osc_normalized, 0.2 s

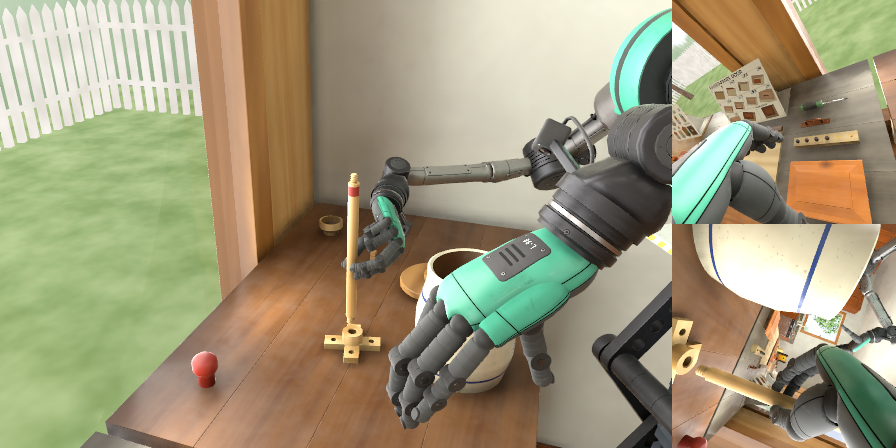R 527 -230 163, 84 39 -38, -42 91 1, 12, tips 15 33 124, 24 59 125, 6 59 125, -10 44 56, -22 42 51. L 539 280 340, 0 0 -100, -100 0 0, 96, tips 15 12 123, 21 -106 124, 4 -106 125, -13 -107 122, -28 -104 102. Base. Camera 710 626 652, -16 -89 -42, -98 18 -1

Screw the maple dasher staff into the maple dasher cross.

[-0.004, 0.003, -0.015, 0.000, 0.000, 0.000, 1.00, 0.000, 0.000, 0.000, 0.000, 0.000, 0.000, 0.000, 0.000, 0.000, 0.000, 0.000, 0.000, 0.000, 0.000, 0.000, 0.000, 0.000, 0.000, 0.000, 0.000, 0.000, -1.00, 0.000, 0.000, 0.000, 0.000, 0.000, 0.000, 0.000, 0.000, 0.000, 0.000, 0.000, 0.000, 0.000, 0.000, 0.000, 0.000, 0.000, 0.000]
